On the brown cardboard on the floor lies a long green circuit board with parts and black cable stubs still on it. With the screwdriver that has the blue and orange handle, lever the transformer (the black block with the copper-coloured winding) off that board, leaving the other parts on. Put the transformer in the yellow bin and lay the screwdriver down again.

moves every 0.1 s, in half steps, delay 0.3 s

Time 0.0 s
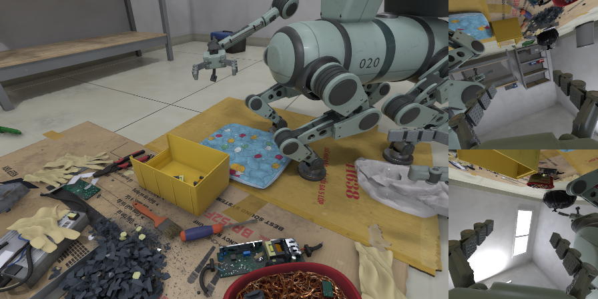C533 R489552443501514401600491500116e561507528 L574558333405513530469497405116e650495377

hold
R500506500 L500506500
R500520500e500518500 L500520500e498518499
R500534500e500536500 L500536500e500536500
R500542500e502544501 L500542500e502544501
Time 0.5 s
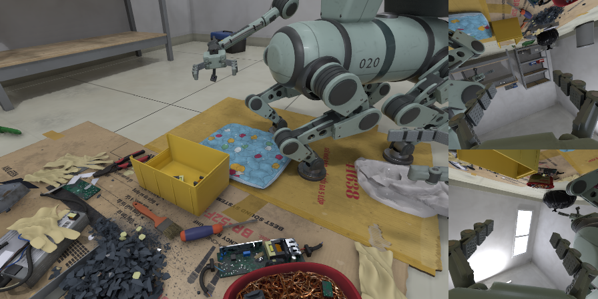C533 R489552443501514401600491500116e561507528 L574558333405513530469497405116e650495377

R500536500e501542503 L500536500e503540502
R500526500e501530503 L500524500e503528502
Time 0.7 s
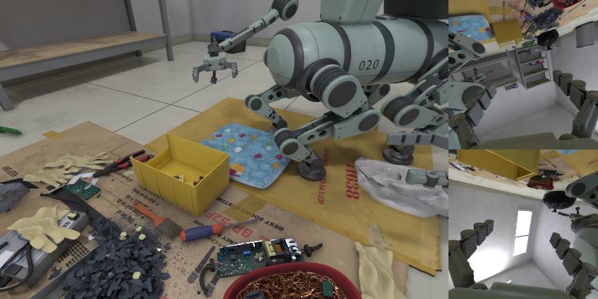C533 R489556443501514401600491500116e561508528 L574561333405513530469497405116e650496377

hold
hold
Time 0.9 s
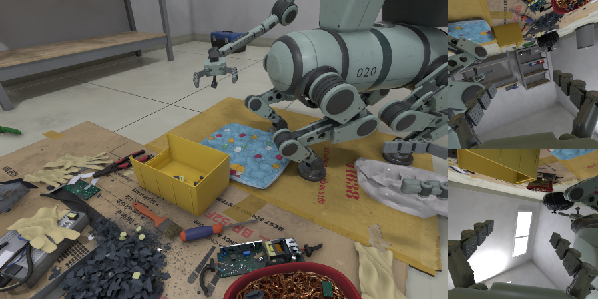C533 R489560443501514401600491500116e561513528 L574566333406513530469497405116e650501377

hold
L500502500
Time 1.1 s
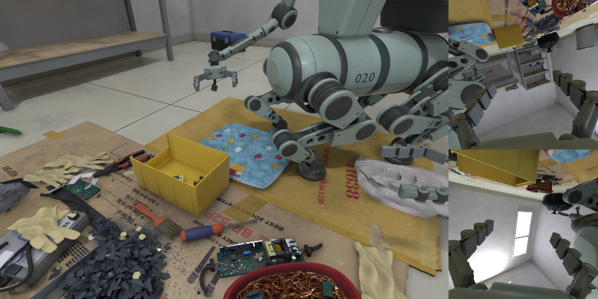C533 R489562443501514401600491500116e561517528 L574568333405513530469497405116e650505377

hold
hold
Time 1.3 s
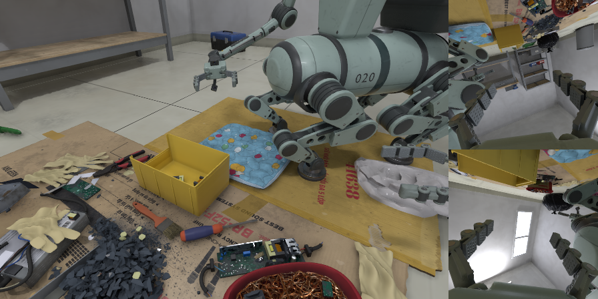C533 R489562443501514401600491500116e561517528 L574567333405513530469497405116e650505377

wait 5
R498494492502510480460 L478508506522494487460
R494486483503520460460 L458514512543486474460
R496484479501524454460 L451514515552482471460
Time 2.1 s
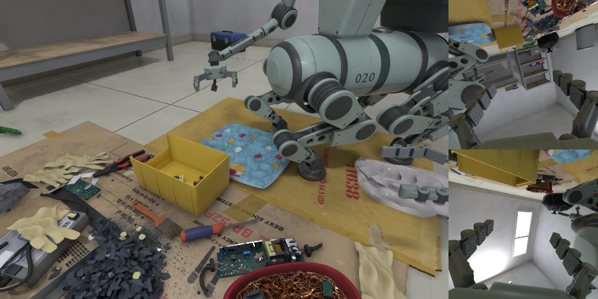C533 R489562443501514401600491500116e561517528 L574568333405513530469497405116e650505377

R496486479500524453500 L452516514552480471500
R496486479497524454500 L451516513551478472460
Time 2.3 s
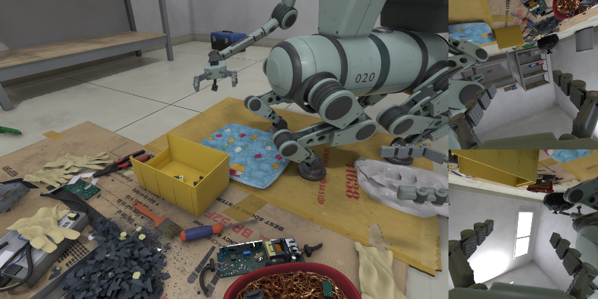C533 R488562443499515401599485497116e562517529 L572568333406515529471504404116e650504378

R493484480497524454460 L451516513550478474460
R495486481497524454460 L452514514550476474460
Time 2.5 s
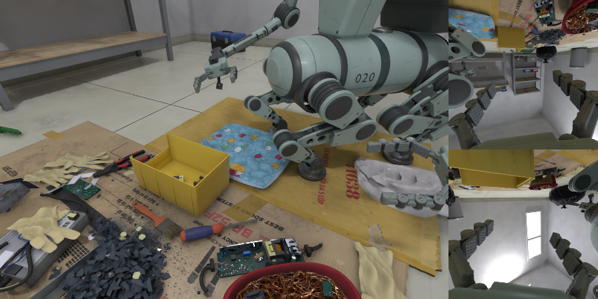C533 R488560440492516402594468488116e565517530 L566570335406520526479526406115e652504379

R495484481495524453500 L452514514550474474472
R495484481493524454500 L452516514549474476500
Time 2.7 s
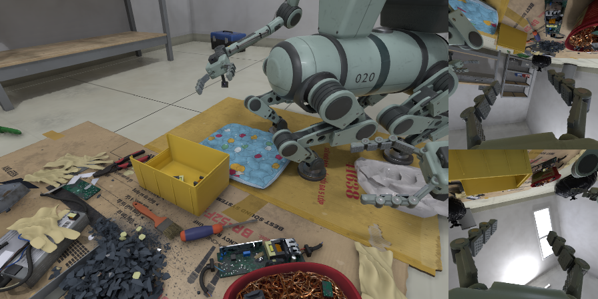C533 R487558438486517402585452480100e567516531 L561572337406525523490546412094e653503379

R496484479491524453500 L451516513549472476500
R496486479491524453500 L451514513550470478500
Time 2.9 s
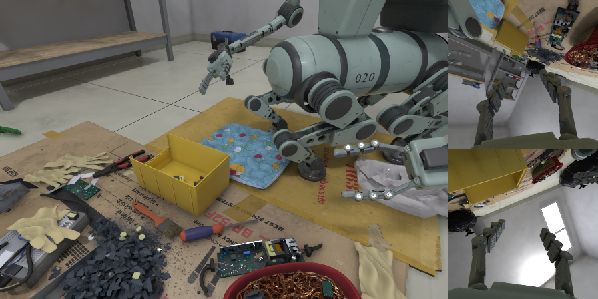C533 R487557436481519404573438473076e569516533 L555573338407530521503562422065e653502378

R494484478490524454500 L453514512549468480500
R494484478488522453500e488492512 L453516512547468479500
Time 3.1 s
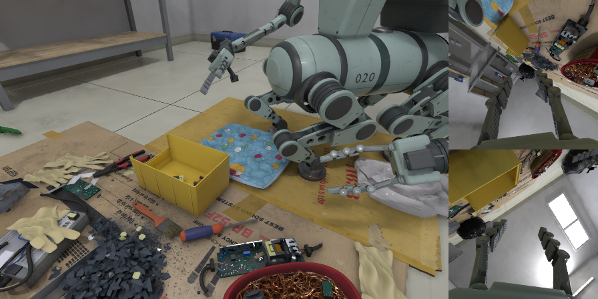C533 R486555434475521405558425468066e570515534 L550575340408536518517575436052e654501377

R495484481486522452500 L452516514547466479500
R496484479486522452500 L452514514549464480500
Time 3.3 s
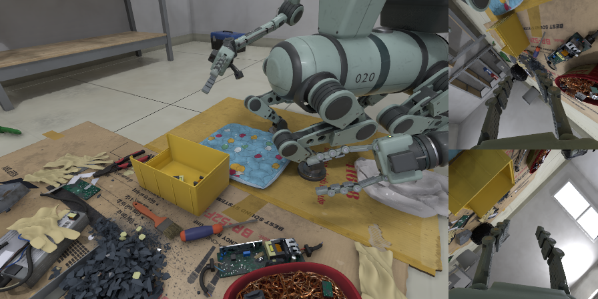C533 R486553431471522407541415467060e569514536 L544577341410540515530584454052e654501373

R494484478486522452500 L452514514548464482500
R495486481486520457500 L456512511541466485500
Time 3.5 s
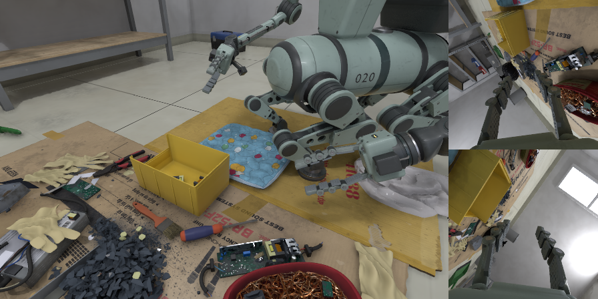C533 R485551429467524409522408468060e568513538 L539579342411545511541587474052e653500369

R497486482487516460500 L462512510536468486500
R498484480486512464500e397444529 L467512508532472489500
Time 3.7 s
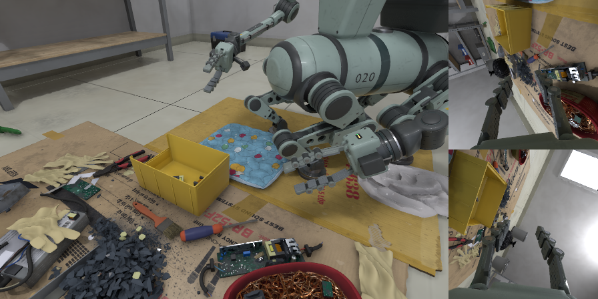C533 R484550426463525411502404472060e564512540 L534580344414550508550587497052e651499361

R496488486488512470500e387434526 L473510507527476490500
R497494494492510474500e414446512 L478510506523480493500
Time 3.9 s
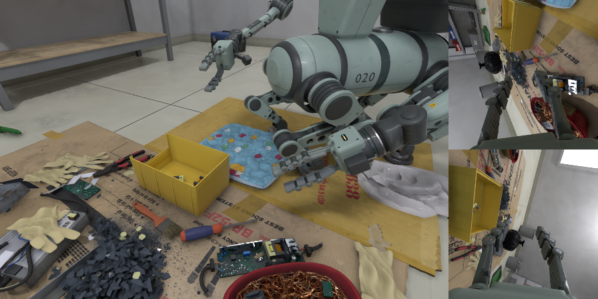C533 R484548424460527412484404478060e558509543 L529582345416554505554583517052e647497353

R498492492492508474500 L478508506520482493500
R498492487491508472500 L475512506523478493500
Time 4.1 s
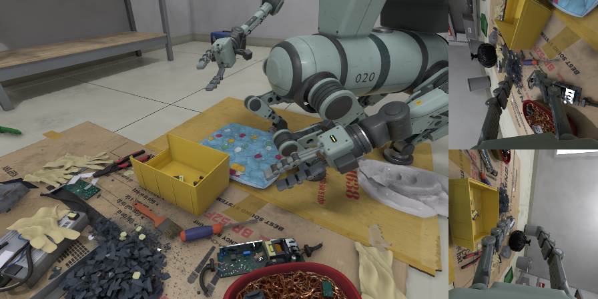C533 R484546422460527413470406484060e547503546 L525583346418557503554577533052e643496346

R499490483487512462500 L466518506531468491500
R497486477484516453500 L458524508539460488500
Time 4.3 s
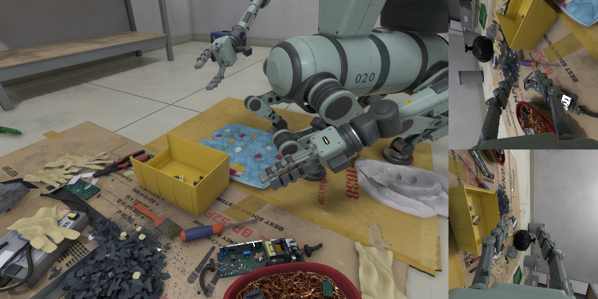C533 R483545421458528413461409489060e538497548 L522584347419559501553572545052e639496342

R496484475482516452500 L456526507539456488500
R497484473483514450500 L459530506539454488500
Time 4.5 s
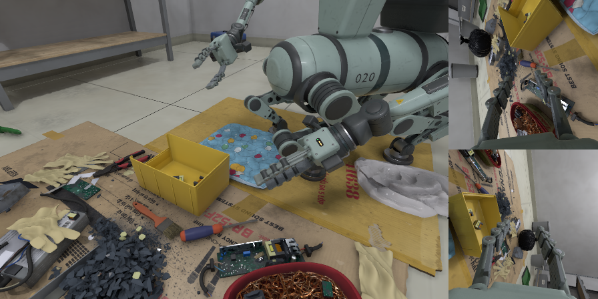C533 R483544420459530414451413494060e533494547 L519585348421561499551567555052e635497339

R498486471483512450500 L460534504538454490500
R496484472483512450500 L461536503537452492500
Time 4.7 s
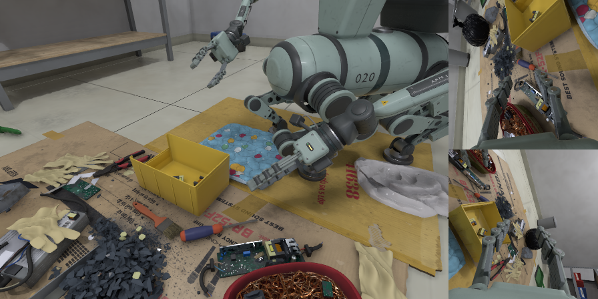C533 R482543417459531415436423503060e529492546 L515588348424564497543555571052e629499338

R497486473484512449500 L465538500536450494500
R498486471484510449500 L468540500535450493500
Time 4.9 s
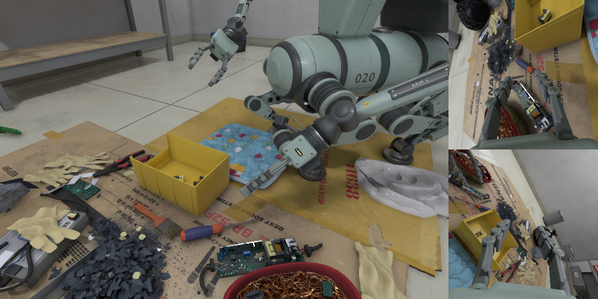C533 R482541414460533415423437511060e525490544 L510592349427568493532542585052e624502338

R499488469486508450500 L472544497534450494500
R501490470488508449500 L474546496528454496500
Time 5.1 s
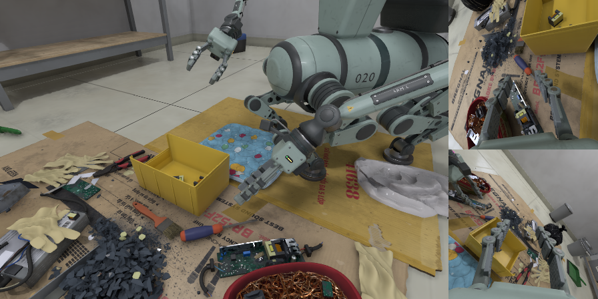C533 R482540411462535414414453519060e522489542 L506596349431572490516528595052e619506342

R499492469488508449500 L474554494518470497500
R499494474491504455500 L476550493508486498500
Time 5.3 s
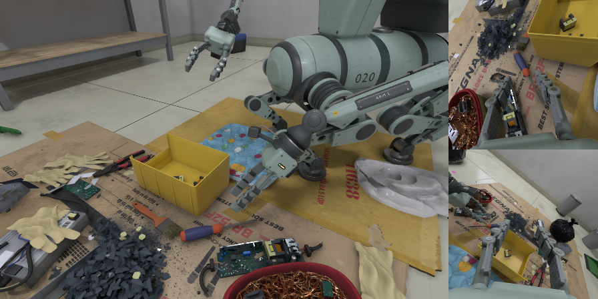C533 R481538408466536413407473525060e518487540 L502600349435575487498515599052e615511347

R499496486495502476500 L486528496
hold
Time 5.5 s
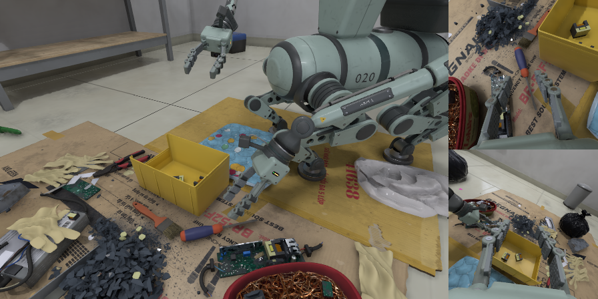C533 R482537405470539413405493529060e514485537 L499605349439578485480503598052e611515354

R502500501500500500500 L500500500
hold
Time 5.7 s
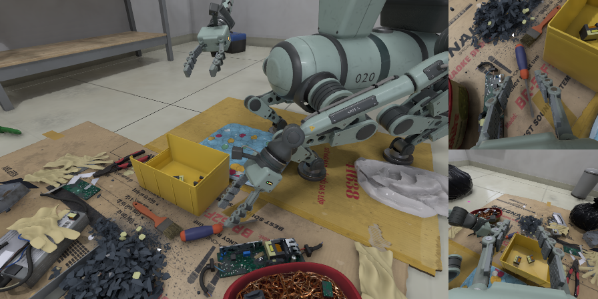C533 R482536401476540412405511531060e510482534 L496611348440579484474500597052e605518357

L497506498
L484520495
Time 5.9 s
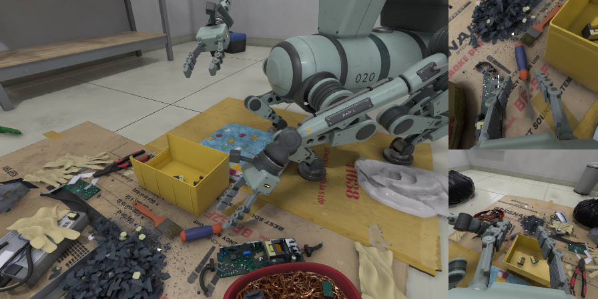C533 R482536401476540411406514531060e510482534 L496612348440579484474500597052e604518358

L474532494499498502500
L472534493
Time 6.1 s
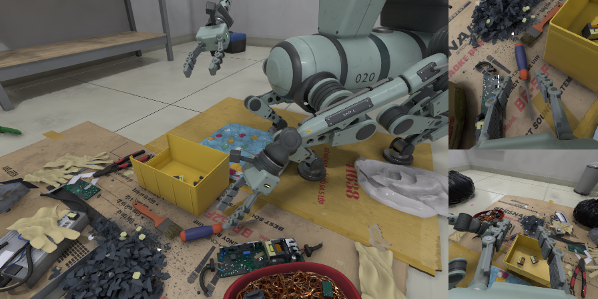C533 R482536401476540411406514531060e510482534 L496612348440579484474500597052e604518358

L478528494
L482522494
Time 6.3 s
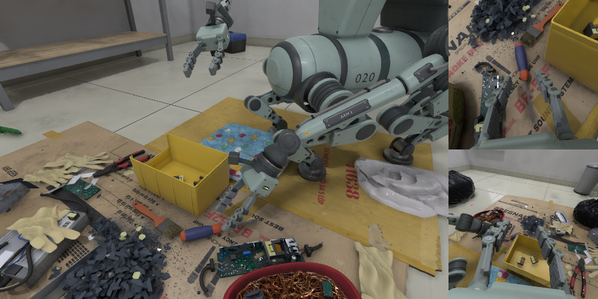C533 R482536401476540411406514531060e510482534 L494614347440579484474500597052e601518358

L486516496
L492508498
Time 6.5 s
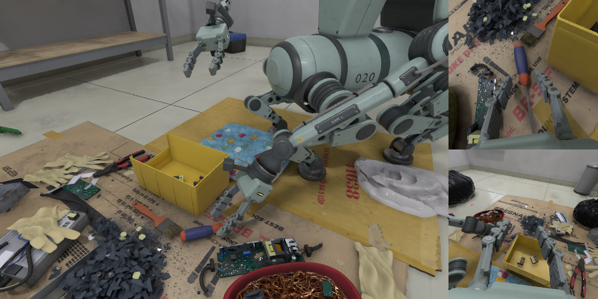C533 R482536401476540411406514531060e510482534 L491618347440578483473500596052e596519361

hold
hold
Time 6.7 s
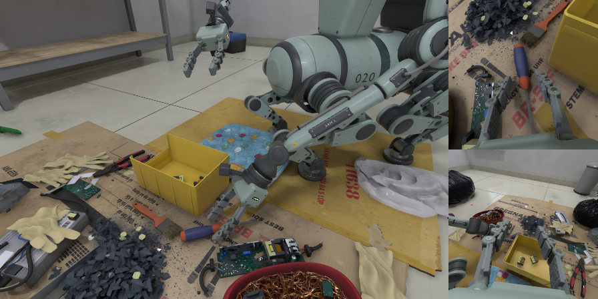C533 R482536401476540411406513531060e510482534 L489621346440578483473500596052e592520362

L501500498500500500460
L501500498500500500460
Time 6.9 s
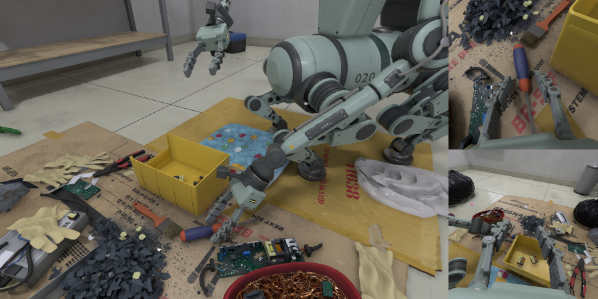C533 R482536401476540411406513531060e510482534 L488622346440578483473500596052e590520362

L500500500500500500460
hold
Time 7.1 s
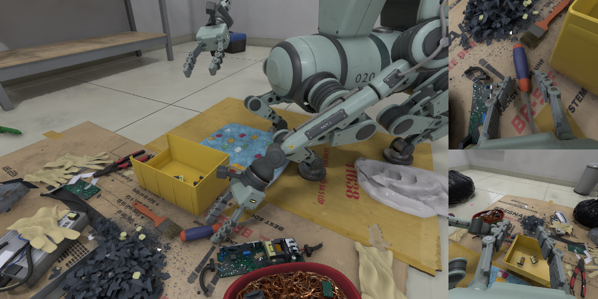C533 R482536401476540411406513531060e510482534 L488622346440578483473500596052e590520362

L500500500500500500460
L500500500500500500469
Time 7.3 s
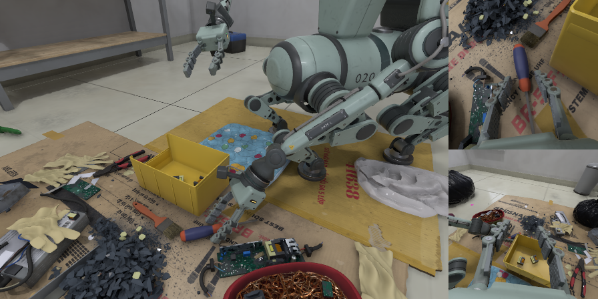C533 R482536401476540411406513531060e510482534 L488622346440578483473500596048e590520362

hold
hold
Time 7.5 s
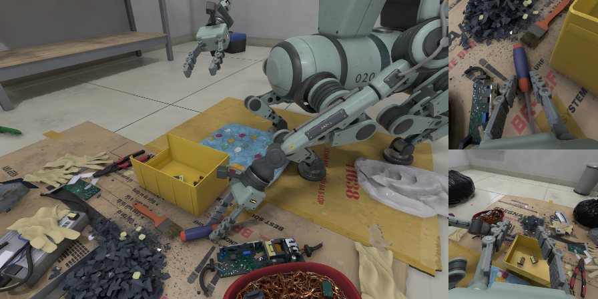C533 R482536401476540411406513531060e510482534 L488622346440578483473500596025e590520362

R499500497499500495500 L504492500
R502498489497502482500 L511470502
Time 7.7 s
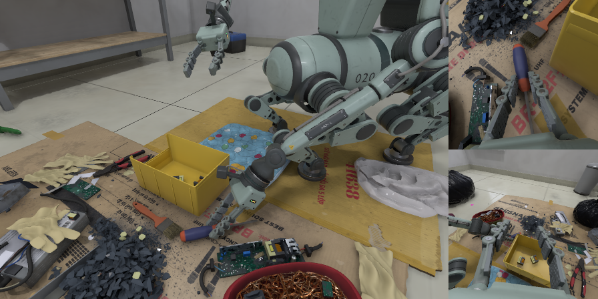C533 R482536401476540411406513531060e510482534 L488622346440578483473500596024e590520362

R503496483497502470500 L516446505501504503500
R502496480497502466500 L519434507499512509500
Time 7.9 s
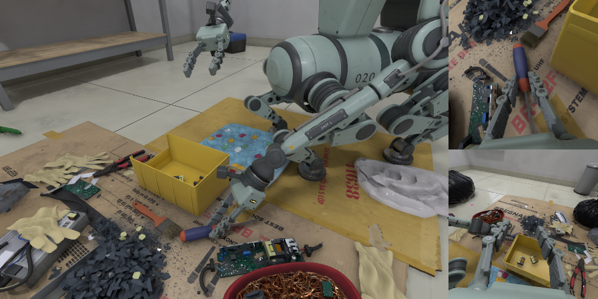C533 R482536401477540411406514531060e510482534 L488622346440578483473500596023e590520362

R502498478498502464500 L519430507500522516500
R503500479498502464500 L519430507500526519500
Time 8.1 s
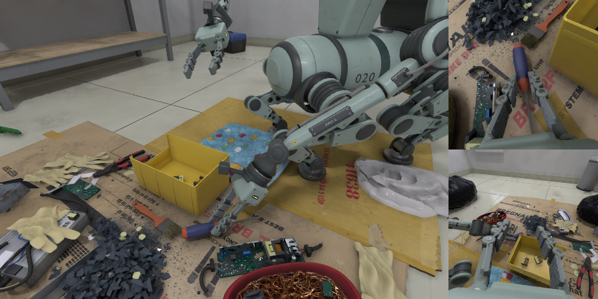C533 R482536400479541411408523532060e508481533 L490617346440578483473500596023e594519361

R503498479500502465500 L517430510499528521500
R503500479501502463500 L514430511499530521500
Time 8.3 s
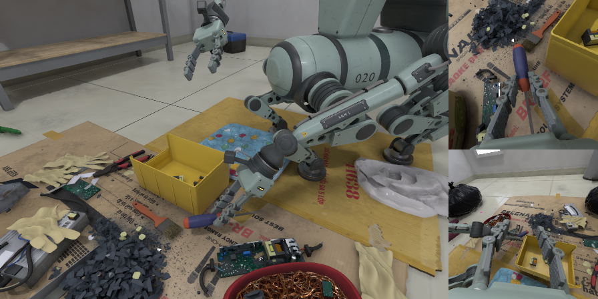C533 R482535397484542411412535532060e505477530 L492610347436576486479500598023e601518357

R502500478501502463500 L513428510499530521500
R503502479503502464500 L511428509499530521500
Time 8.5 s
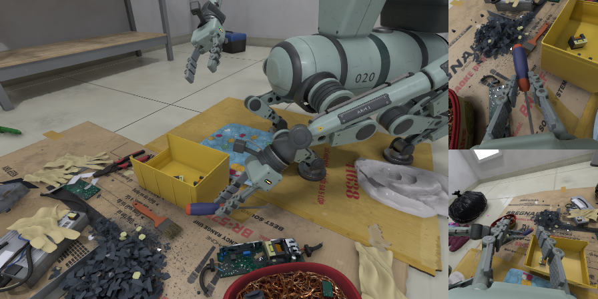C533 R483535395489543410418547532060e501473527 L494602348430571493489499599023e607514350

R503500479504502465500 L510428511499530521500
R503502479506502466500 L509428508500528519500
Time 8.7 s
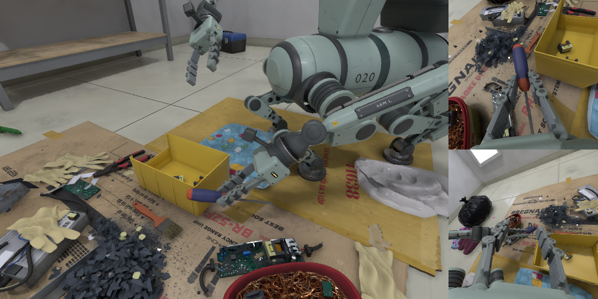C533 R483535392495544410426558533060e497468522 L496594349424566501500499600023e612509343

R503504479506502466500 L507426509502528520500
R505504480507502465500 L504428509501528522500
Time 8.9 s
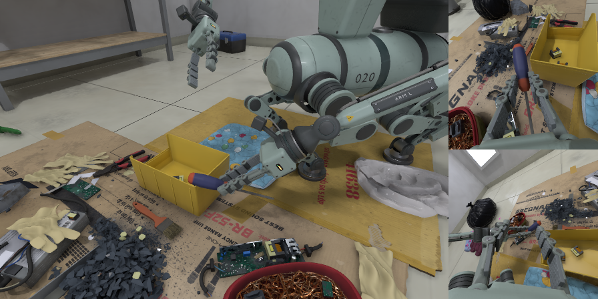C533 R483536390501545411435568534060e494463517 L497586350420560509511500599023e615503336

R506504474507502469500e488468442 L503428511499530521500
R508510456506502482500 L503428511499530521500
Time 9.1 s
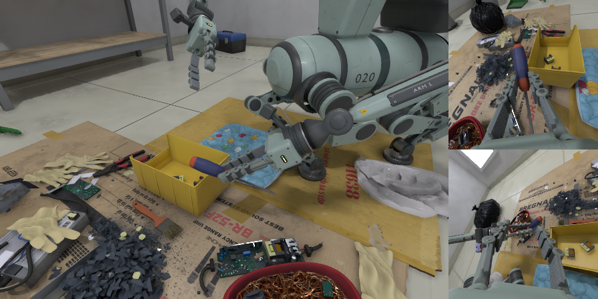C533 R484536388506547412444575536060e491458511 L498578351418554518522501598023e617497330

R510514448 L502426508499528521500
R508508467501500498500 L502430508500528519500e496462475
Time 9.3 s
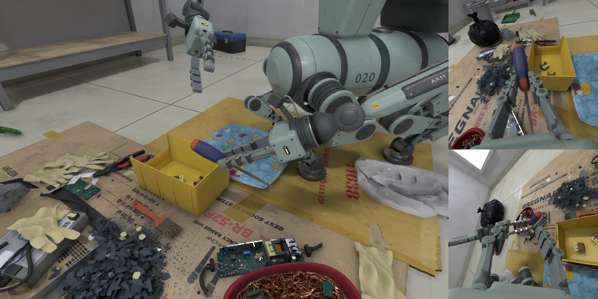C533 R484536385511548413455581538060e489453504 L499570352416547527532503595023e617492325

L499438509500524516500e495470481
R500500500 L500468504499512509500e495484488
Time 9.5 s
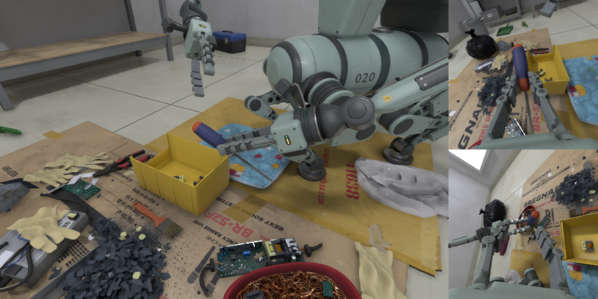C533 R485538380514548413460582540060e488452498 L499562353416541536542506591023e616486320

L500490500500504504500
hold
